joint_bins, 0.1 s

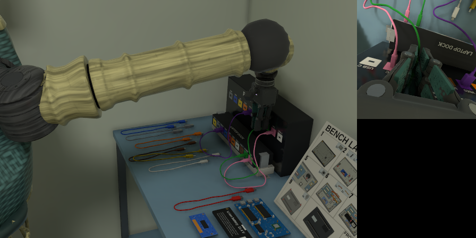R joints 109 48 48 79 109 66 -120, 849 -451 155, -1 0 -100, 61 79 0, 9. Torso joints 777. Base. Camera -471 -927 862, 76 47 -45, 53 -85 2

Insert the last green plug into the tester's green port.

128 128 128 128 128 128 128 43 128 128 128 128
